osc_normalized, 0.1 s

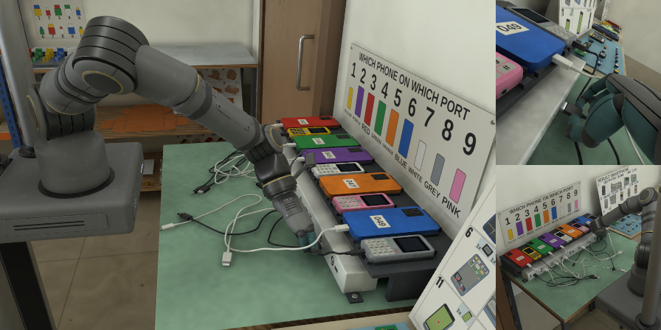R 510 -211 17, 37 -4 -93, -2 -100 4, 5, tips 14 26 91, 15 50 92, 6 37 53. Base. Camera 297 -776 502, 14 88 -46, 99 -15 1

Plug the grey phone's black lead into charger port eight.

[0.012, 0.005, -0.002, 0.000, 0.000, 0.000, 1.00, 0.000, 0.002, -0.006, 0.002, -0.005, -0.006, 0.000, 0.000, 0.000, 0.000, 0.000, 0.000]
